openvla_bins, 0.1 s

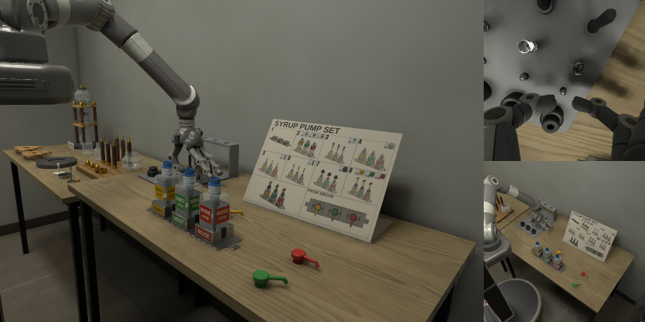R -208 44 1231, -3 97 24, 88 13 -45, 22, tips 0 -24 158, 30 125 157, 0 22 160, -30 125 157. Base. Camera 381, 3 -97 -23

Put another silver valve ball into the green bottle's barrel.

128 130 129 128 128 128 38 128 128 128 128 128 128 128 128 128 128 128 128 128 128 128
